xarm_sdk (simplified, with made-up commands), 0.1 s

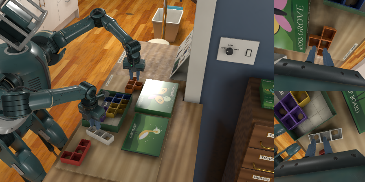R 421 -101 73, 5 14 -99, 94 -33 0, 24. L 490 315 76, 0 19 -98, -100 -1 0, 24. Base. Camera 846 -1043 992, -20 79 -58, 97 25 1
right.set_servo_cartesian([420.6, -101.5, 73.1, -180.0, -8.5, 70.9])
right.set_gripper_position(188)
left.set_servo_cartesian([489.9, 314.7, 76.0, 179.9, 11.1, -89.6])
left.set_gripper_position(185)
base.move(0.0, 0.0, 0.0)

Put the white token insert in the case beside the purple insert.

right.set_servo_cartesian([421.5, -101.4, 60.3, -179.9, -8.5, 70.8])
left.set_servo_cartesian([489.8, 314.5, 76.1, 179.9, 11.1, -89.6])
